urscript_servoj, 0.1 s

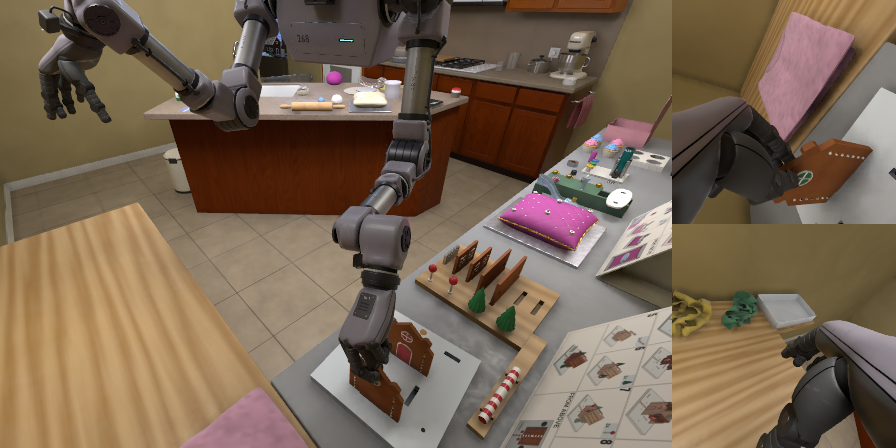R joints 43 -15 93 -54 -115 53, 550 -274 458, 9 2 -100, 23 -97 0, 96, tips 15 -12 123, 26 105 124, 5 106 125, -16 106 122, -40 102 103. L joints 10 5 81 -7 -48 -22, 561 360 122, 13 42 -90, -96 29 -1, 2, tips 15 -38 124, 21 -55 125, 5 -54 125, -12 -43 56, -28 -41 51. Torso joints 681. Base. Camera 855 456 630, -71 -40 -57, -48 88 -1
servoj([0.7501, -0.2604, 1.6319, -0.9467, -2.0057, 0.9334]) # right
rq_move(0) # right
set_thumb([0.015, -0.012, 0.123]) # right
set_index([0.026, 0.105, 0.124]) # right
set_middle([0.005, 0.106, 0.125]) # right
set_ring([-0.016, 0.106, 0.122]) # right
set_little([-0.040, 0.102, 0.103]) # right
servoj([0.1762, 0.0868, 1.4211, -0.1273, -0.8407, -0.3799]) # left
rq_move(250) # left
set_thumb([0.015, -0.038, 0.124]) # left
set_index([0.021, -0.055, 0.125]) # left
set_middle([0.005, -0.054, 0.125]) # left
set_ring([-0.012, -0.043, 0.056]) # left
set_little([-0.028, -0.041, 0.051]) # left
set_torso([0.681])
set_base([0.000, 0.000, 0.0000])

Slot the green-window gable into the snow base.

servoj([0.1755, 0.0865, 1.4184, -0.1278, -0.8378, -0.3795]) # left
rq_move(255) # left
set_thumb([0.015, -0.037, 0.124]) # left
set_index([0.021, -0.056, 0.125]) # left
set_middle([0.005, -0.055, 0.125]) # left
set_little([-0.028, -0.041, 0.050]) # left
set_base([0.000, 0.000, 0.0002])
